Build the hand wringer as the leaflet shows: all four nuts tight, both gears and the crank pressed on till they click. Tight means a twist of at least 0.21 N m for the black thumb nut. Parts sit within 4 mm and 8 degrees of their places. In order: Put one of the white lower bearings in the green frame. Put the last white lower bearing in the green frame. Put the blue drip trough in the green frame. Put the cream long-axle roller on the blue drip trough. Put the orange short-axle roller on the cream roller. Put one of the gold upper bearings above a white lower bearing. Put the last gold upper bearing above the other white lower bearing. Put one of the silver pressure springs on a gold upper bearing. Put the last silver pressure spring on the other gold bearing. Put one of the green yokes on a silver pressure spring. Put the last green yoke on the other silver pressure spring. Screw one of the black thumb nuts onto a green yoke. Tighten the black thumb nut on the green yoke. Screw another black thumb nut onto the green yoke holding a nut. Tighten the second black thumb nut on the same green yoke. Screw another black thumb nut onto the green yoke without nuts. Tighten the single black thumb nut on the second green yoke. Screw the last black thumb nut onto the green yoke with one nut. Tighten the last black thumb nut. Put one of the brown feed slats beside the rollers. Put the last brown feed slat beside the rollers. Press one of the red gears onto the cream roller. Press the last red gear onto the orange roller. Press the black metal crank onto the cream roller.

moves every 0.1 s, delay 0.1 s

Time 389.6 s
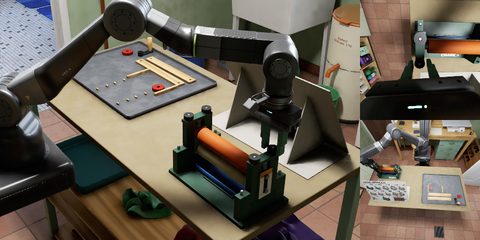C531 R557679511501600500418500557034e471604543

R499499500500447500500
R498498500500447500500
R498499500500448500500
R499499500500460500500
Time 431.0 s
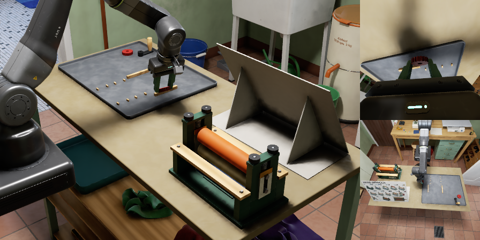C531 R488704637489597520413500452041e434579598

R509493457484497490500
R509493457484498490500
R509493458484498490500
R509493458484497490500
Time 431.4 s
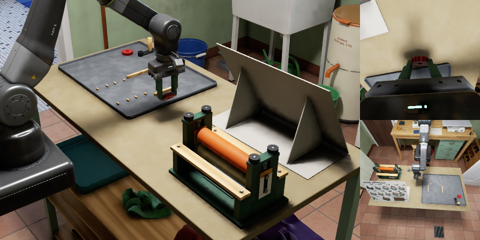C531 R491701619502600496414500448041e430576594

R509493457484497490500
R509493457485497490500
R509492458485497489500
R510492458485498489500
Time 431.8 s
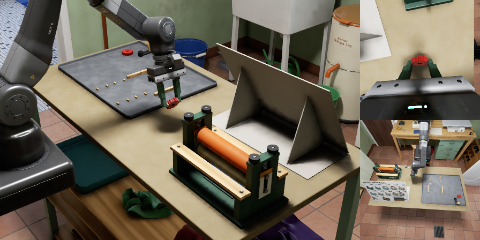C531 R495698601517595474417500445041e428574591

R510493457485498489500
R509493457485497489500
R508494459485497489500
R508495462486498490500
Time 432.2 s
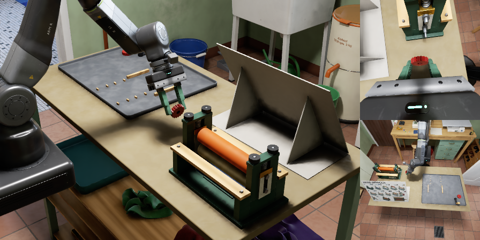C531 R499695582532583455419500442041e430573588

R507498469489498491500
R505501477492498493500
R502505488495499496500
R500507496
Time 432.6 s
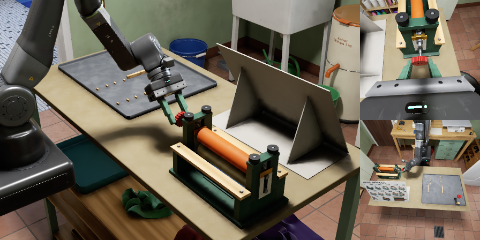C531 R502695570542571444420500440041e435575586

R499505499
R498502499
hold
hold
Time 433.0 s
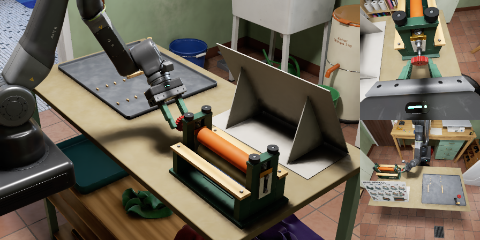C531 R502697570543571444420500440041e436576587

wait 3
R500508500
R500516499
R501519498
R502517496
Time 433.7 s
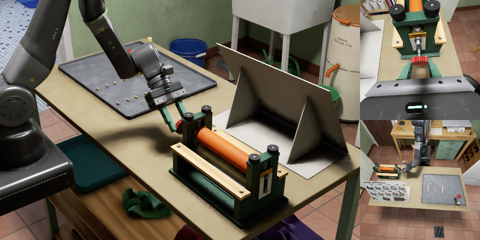C531 R502701570543571444420500440041e441579588

R505510491
R509503487
R508499489
R505499492
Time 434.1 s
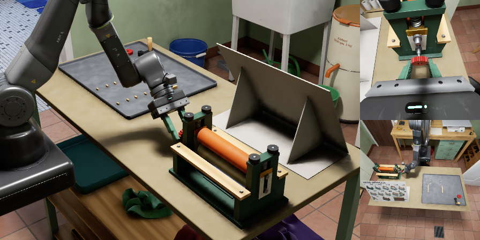C531 R505705566543571444420500440041e445581586

R503499494
R503499495
R502499495
R502500495
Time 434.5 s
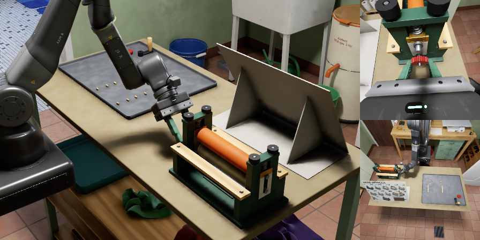C531 R507705563543571444420500439041e446582584

hold
hold
R499499499
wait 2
R501499497
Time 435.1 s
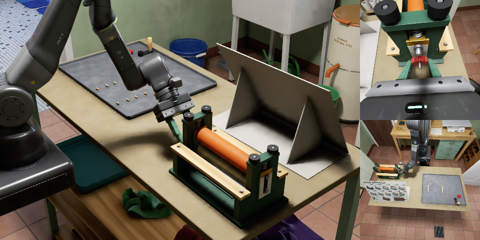C531 R508705562543571444420500439041e446582583

R502499495
R503499494
R503499495
R502499496
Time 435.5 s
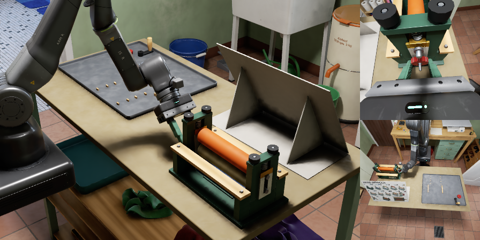C531 R509705561543571444420500439041e447582582

R502499496
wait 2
R498499500
R496499503
R495499504
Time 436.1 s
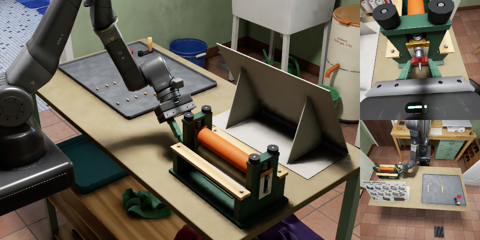C531 R509705561543571444420500439041e447582582

hold
hold
R497499502500500500510
hold
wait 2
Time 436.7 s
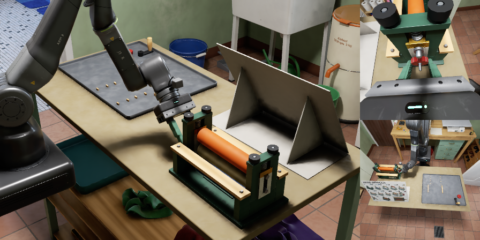C531 R509705561543571444420500439041e447582583

R497499502
hold
hold
hold
R492491510501500501500
